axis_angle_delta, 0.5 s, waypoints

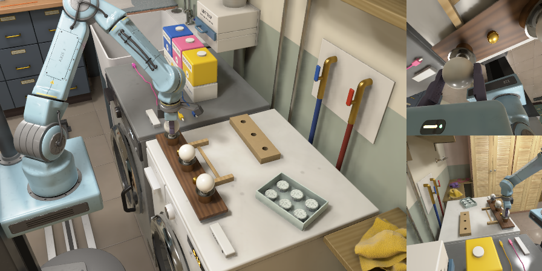R 459 -14 105, -1 0 -100, -31 -95 0, 52. Base. Camera 134 -1005 883, 32 72 -61, 91 -41 0

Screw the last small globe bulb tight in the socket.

position: -1.5 1.2 0.0; rotation: -0.02 0.00 -1.00 43.4; gripper: 4.7
base: 0.0 0.0 0.0
